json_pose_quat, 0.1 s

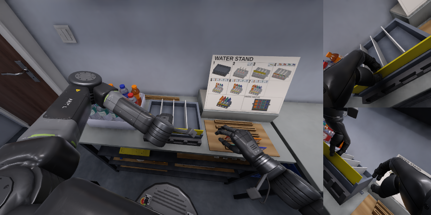R 385 -132 152, 52 48 -71, 52 48 71, 16, tips 15 31 124, 24 62 125, 7 62 125, -10 41 66, -21 39 59. L 380 97 105, 10 0 -99, -98 -19 -10, 0, tips 15 -40 124, 23 -55 125, 7 -54 125, -10 -43 56, -22 -42 51. Base. Head 19 45. Camera 93 26 587, 63 23 -74, 32 -95 -2
{"right": {"position": [0.385, -0.132, 0.152], "rotation": [0.153, 0.370, 0.846, 0.352], "gripper": 0.016, "thumb": [0.015, 0.031, 0.124], "index": [0.024, 0.062, 0.125], "middle": [0.007, 0.062, 0.125], "ring": [-0.010, 0.041, 0.066], "little": [-0.021, 0.039, 0.059]}, "left": {"position": [0.380, 0.097, 0.105], "rotation": [0.035, -0.770, 0.636, -0.039], "gripper": 0.000, "thumb": [0.015, -0.040, 0.124], "index": [0.023, -0.055, 0.125], "middle": [0.007, -0.054, 0.125], "ring": [-0.010, -0.043, 0.056], "little": [-0.022, -0.042, 0.051]}, "base": [0.000, 0.000, 0.000], "head": [0.326, 0.783]}

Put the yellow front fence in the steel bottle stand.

{"right": {"index": [0.023, 0.063, 0.125], "little": [-0.020, 0.039, 0.059]}, "left": {"position": [0.379, 0.099, 0.100], "rotation": [0.034, -0.769, 0.637, -0.040], "thumb": [0.016, -0.055, 0.118], "index": [0.022, -0.048, 0.123], "middle": [0.006, -0.047, 0.122]}}
